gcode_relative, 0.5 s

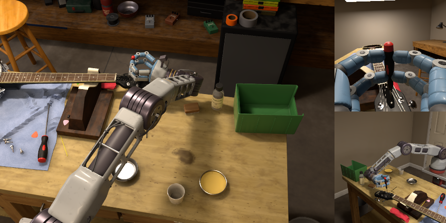R 977 9 179, 10 98 18, 99 -9 -5, 10, tips 20 -14 130, 18 12 129, -18 9 131, -18 -11 131. Base. Camera 5 -371 1194, 60 15 -79, 21 -98 -2

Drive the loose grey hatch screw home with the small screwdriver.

G91 G1 X3.2 Y0.6 Z-0.2 A-2.1 B5.5 C-30.0 S0.0
M100 (thumb) -0.7 -0.6 1.6
M100 (index) 1.0 -0.1 0.0
